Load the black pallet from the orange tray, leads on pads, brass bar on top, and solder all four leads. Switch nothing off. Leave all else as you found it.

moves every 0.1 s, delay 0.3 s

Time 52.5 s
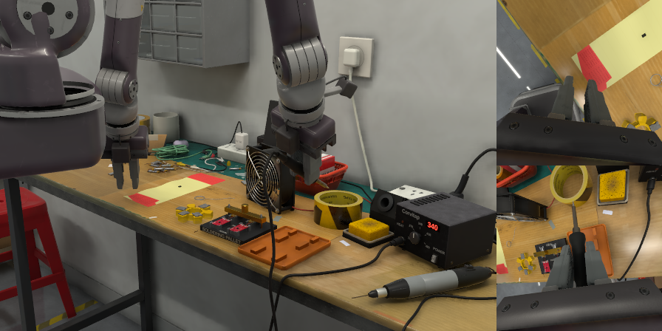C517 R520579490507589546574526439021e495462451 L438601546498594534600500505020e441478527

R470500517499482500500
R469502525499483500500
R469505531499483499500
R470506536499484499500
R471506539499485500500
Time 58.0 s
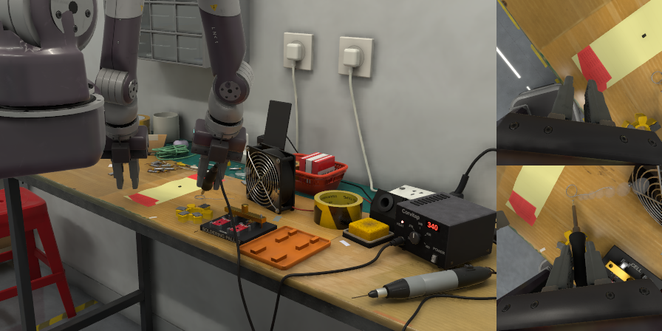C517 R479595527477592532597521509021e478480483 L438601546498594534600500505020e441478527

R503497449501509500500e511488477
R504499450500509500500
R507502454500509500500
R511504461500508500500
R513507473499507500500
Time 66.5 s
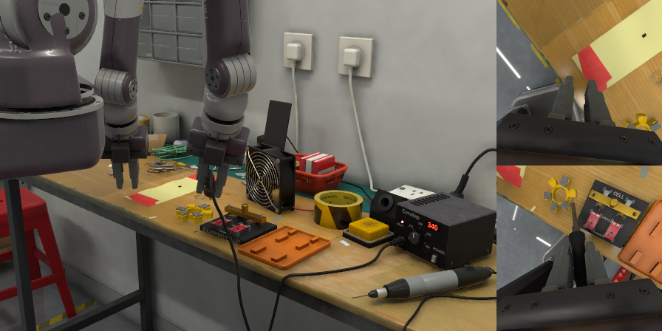C517 R481589501481593532597522495021e483467468 L438601546498594534600500505020e441478527

R496510539501493500500
R497513530501496500500
R497516521
R498514512
R499509505501500500500
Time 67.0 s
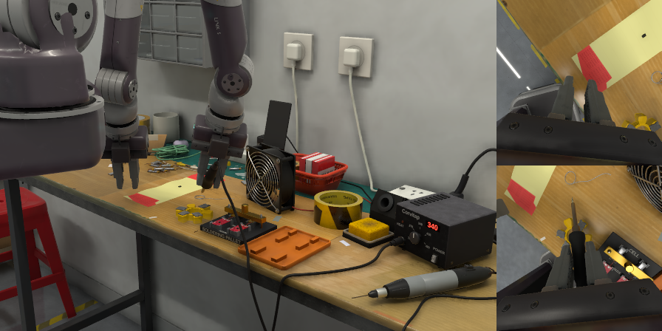C517 R479595526476593527597522510021e478479483 L438601546498594534600500505020e441478527

R499504501
R499501500
R500500500
R500499500
R499499500
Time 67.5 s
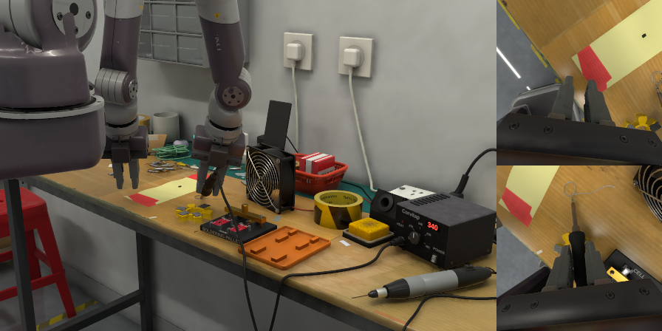C517 R479600529476593528597522510021e478484486 L438601546498594534600500505020e441478527

R499499500
hold
R500499500
R499499500
hold
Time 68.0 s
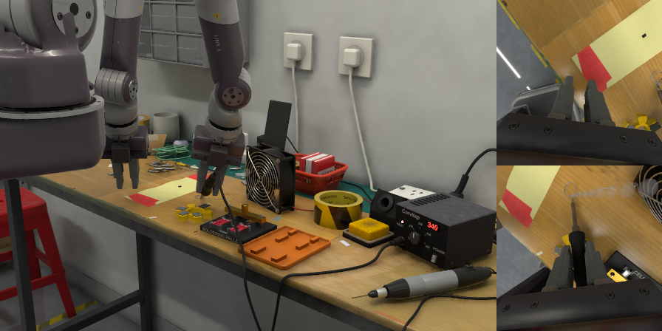C517 R479600530476593528597522510021e478484486 L438601546498594534600500505020e441478527

R499499500
hold
hold
R500499500
hold
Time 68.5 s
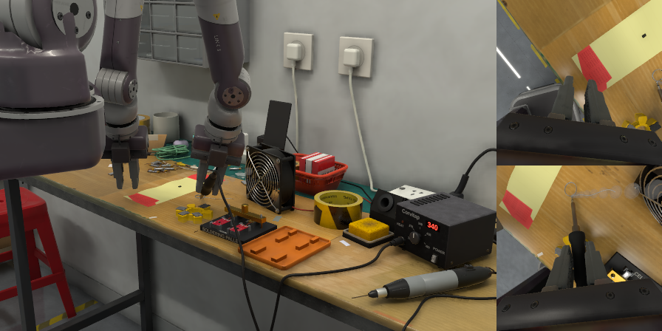C517 R478600531476593528597522510021e477484486 L438601546498594534600500505020e441478527

R499499500
hold
hold
R500498497
R501497495
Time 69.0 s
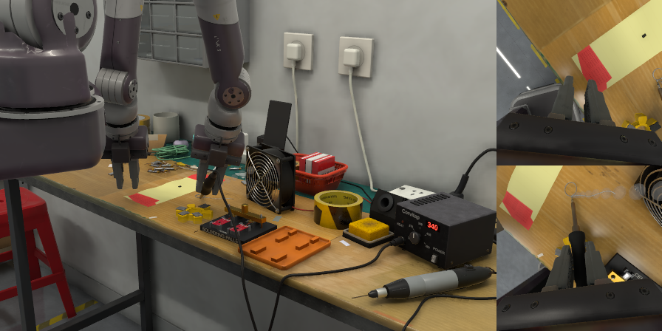C517 R478600531476593528597522510021e477485486 L438601546498594534600500505020e441478527

R501491493
R502485490
R504478481500501500500
R505475470500503500500
R507482460499505500500
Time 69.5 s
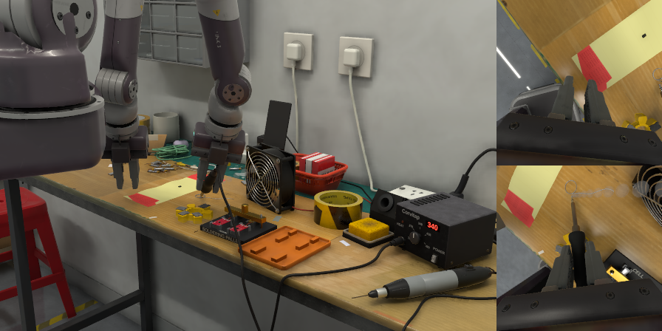C517 R479597529476593528597522510021e478481485 L438601546498594534600500505020e441478527

R508492453499507500500
R508497450500507500500
R509498449500507500500
R510498449499508500500
R512499452499508500500
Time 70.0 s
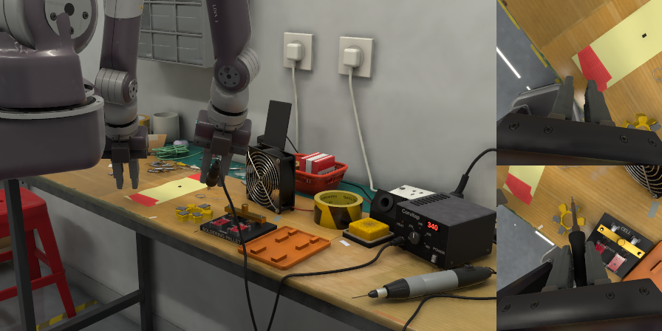C517 R483589508479593531598521501021e483469473 L438601546498594534600500505020e441478527

R516503460499507500500
R521507469499505500500
R520507479499504500500
R516505486499503500500
R509502493
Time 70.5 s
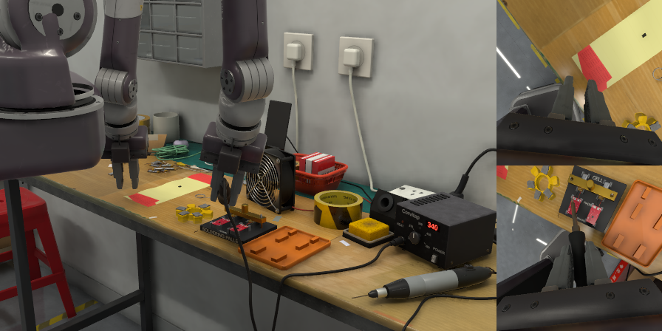C517 R491590486483593533597522488021e492468459 L438601546498594534600500505020e441478527

hold
hold
hold
hold
hold
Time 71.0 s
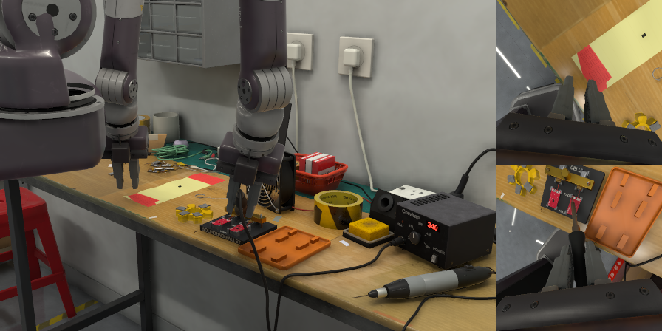C517 R495591482484593533596522485021e495469456 L438601546498594534600500505020e441478527

hold
R499503499
R499506499
R499506500
R499504500
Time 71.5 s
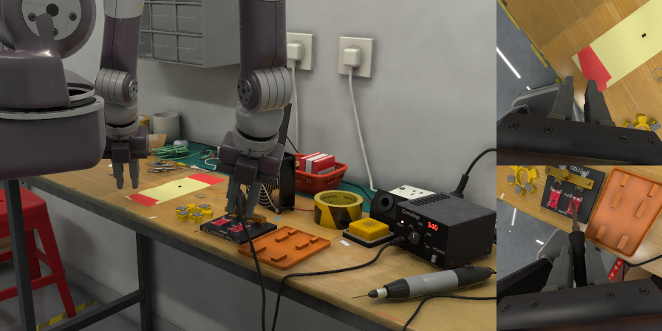C517 R495592482484593533596522485021e496470456 L438601546498594534600500505020e441478527

R498503500
hold
R499500499
R500500499
R500501499
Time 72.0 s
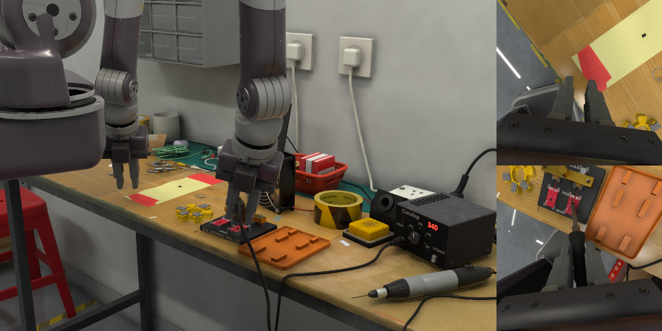C517 R495595482484593533596522485021e496472457 L438601546498594534600500505020e441478527

hold
hold
hold
R499500499
hold
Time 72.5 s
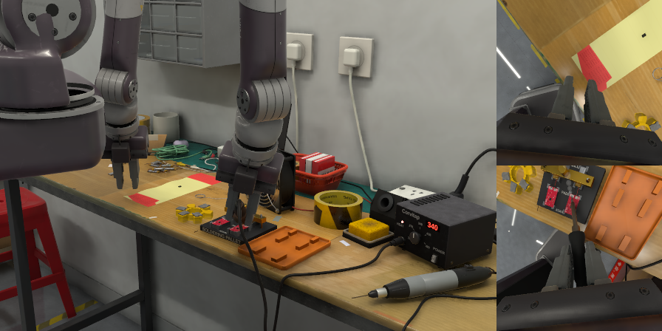C517 R495595482484593533596522485021e496473457 L438601546498594534600500505020e441478527

hold
hold
R499500499
hold
hold
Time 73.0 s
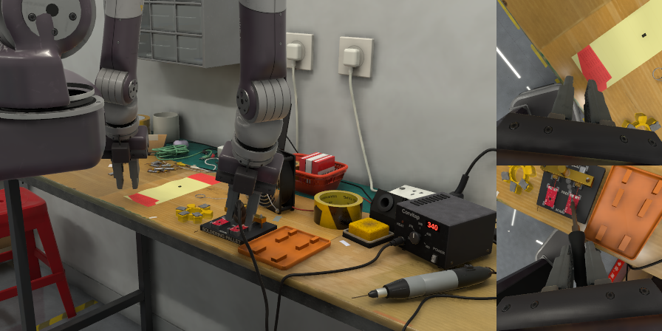C517 R495595482484593533596522485021e496473457 L438601546498594534600500505020e441478527

hold
hold
hold
R499500499
hold
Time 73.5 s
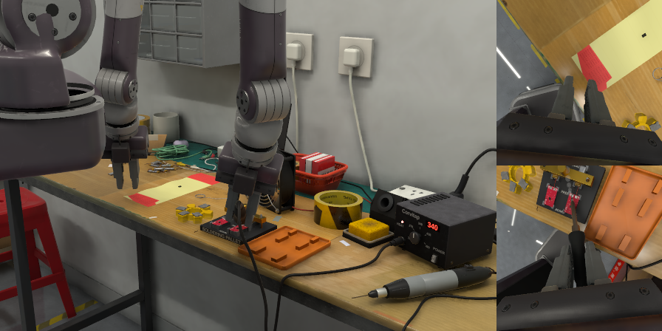C517 R495595482484593533596522485021e496473457 L438601546498594534600500505020e441478527

hold
hold
R500498499
R500496498
R502496497
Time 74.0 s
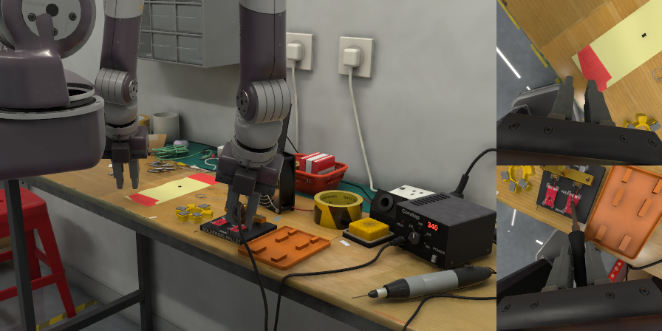C517 R495596482484593533596522485021e496473457 L438601546498594534600500505020e441478527

R504498495
R502500496
R500502498
hold
hold
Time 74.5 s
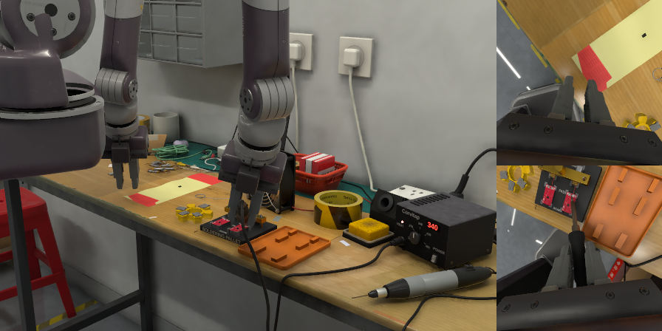C517 R496595481484593533596522485021e497472456 L438601546498594534600500505020e441478527

R500500500
hold
R499500499
hold
hold
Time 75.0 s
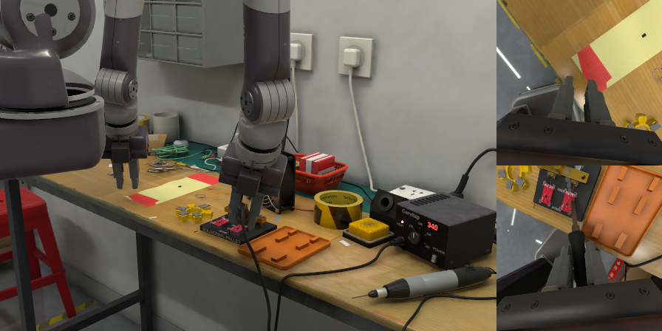C517 R496596481484593533596522485021e498473456 L438601546498594534600500505020e441478527

hold
R500500499
hold
hold
hold
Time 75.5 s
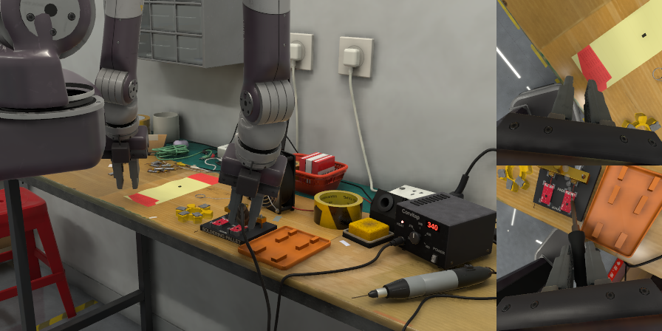C517 R496596481484593533596522485021e498473456 L438601546498594534600500505020e441478527

hold
R499500499
hold
hold
hold
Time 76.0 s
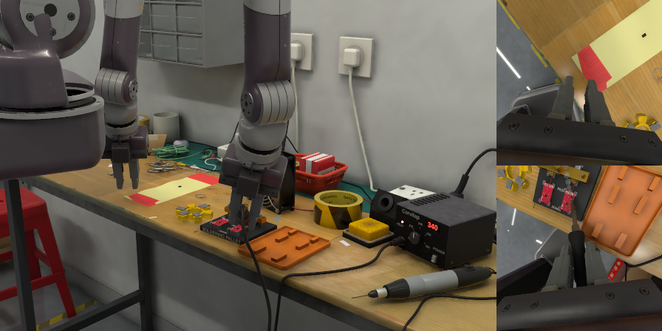C517 R496596480484593533596522485021e498473456 L438601546498594534600500505020e441478527

hold
hold
hold
hold
R499499499
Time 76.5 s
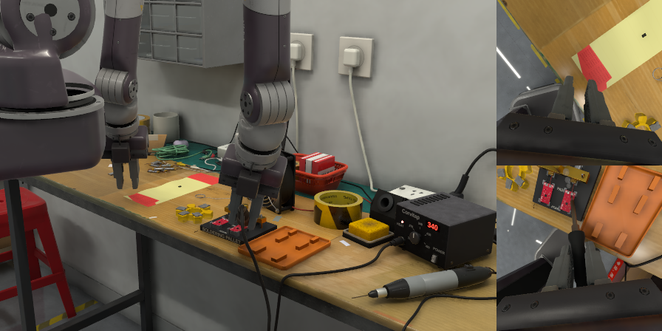C517 R496596480484593533596522485021e498473456 L438601546498594534600500505020e441478527

R499492499500501499500
R499486499500502500500
R497487500500508501500
R496492502500514501500e494493500
R495495503501517501500e494495502
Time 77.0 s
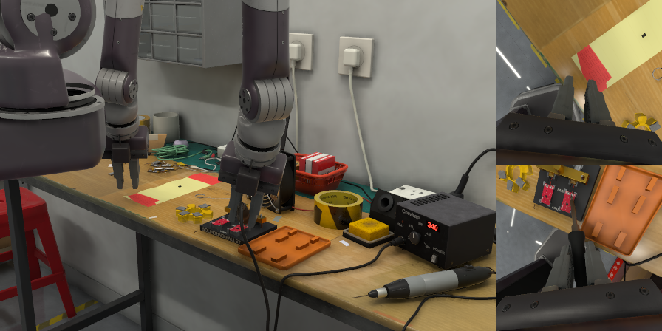C517 R496593480485593533596522484021e496470455 L438601546498594534600500505020e441478527

R495496502501518502500
R495495502500519502500
R495496501500518501500
R496497501501514501500
R497497501501510501500
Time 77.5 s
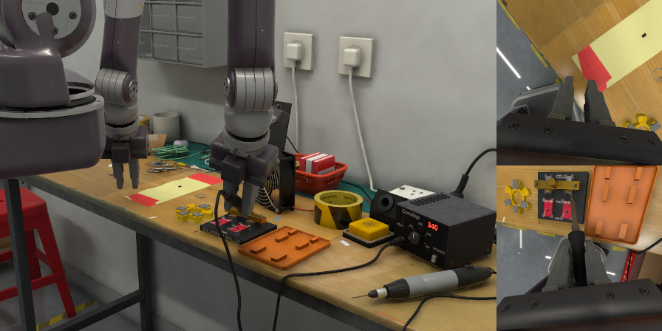C517 R494590482493593537586524455021e492467456 L438601546498594534600500505020e441478527

hold
hold
R499500499500500500500
hold
hold
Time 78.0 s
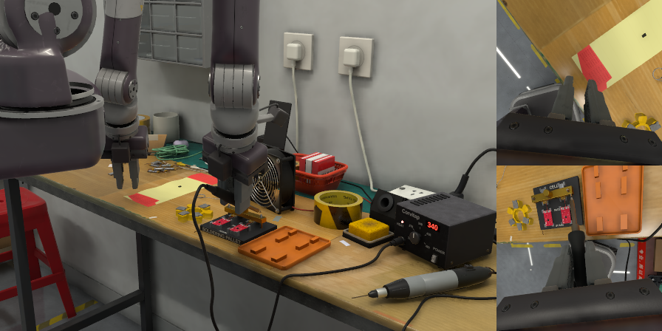C517 R493589482498592538577526442021e489467456 L438601546498594534600500505020e441478527

hold
hold
hold
hold
hold
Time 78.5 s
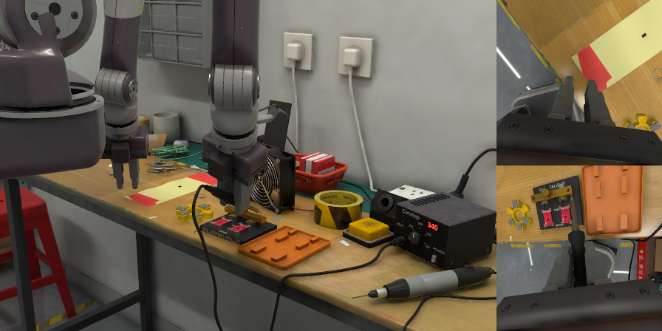C517 R493590482498592538577526442021e489467456 L438601546498594534600500505020e441478527

hold
hold
hold
hold
hold
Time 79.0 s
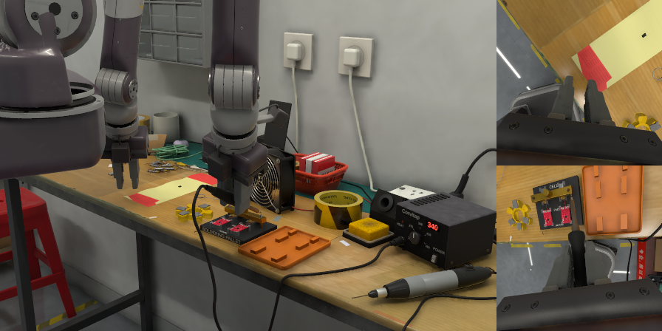C517 R493590482498592538577526442021e489467456 L438601546498594534600500505020e441478527

hold
hold
hold
hold
hold
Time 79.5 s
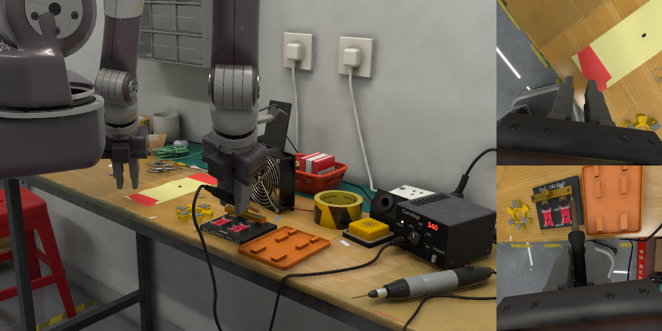C517 R493590482498592538577526442021e489467456 L438601546498594534600500505020e441478527

hold
hold
hold
hold
hold
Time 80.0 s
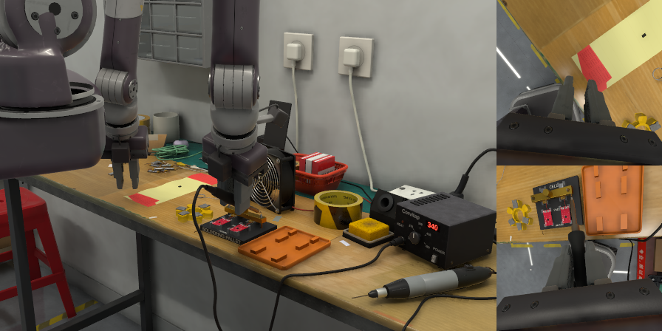C517 R493590482498592538577526442021e489467456 L438601546498594534600500505020e441478527

hold
hold
hold
hold
hold
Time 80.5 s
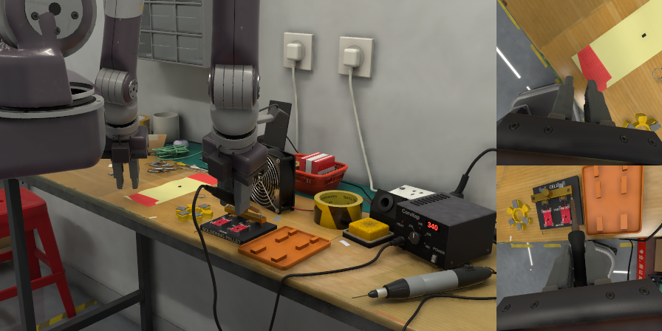C517 R493590482498592538577526442021e489467456 L438601546498594534600500505020e441478527

hold
hold
hold
hold
hold
